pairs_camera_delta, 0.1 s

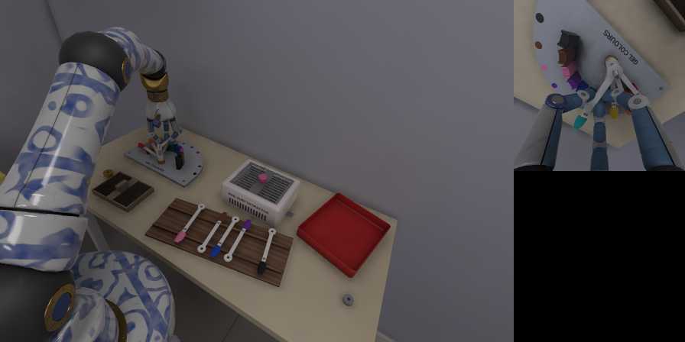R -307 -107 866, -7 75 65, -93 -29 23, 11, tips 0 -16 146, 11 7 146, -10 7 146. Base. Camera 1323, 9 -77 -64

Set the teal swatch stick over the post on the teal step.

position x=-2 y=+11 z=+9 grip=-5 thumb thumb_x=+0 thumb_y=+3 thumb_z=-1 index index_x=-1 index_y=-2 index_z=-1 middle middle_x=+2 middle_y=-2 middle_z=-1 | base forward=+0 left=+0 turn_left=+0.0
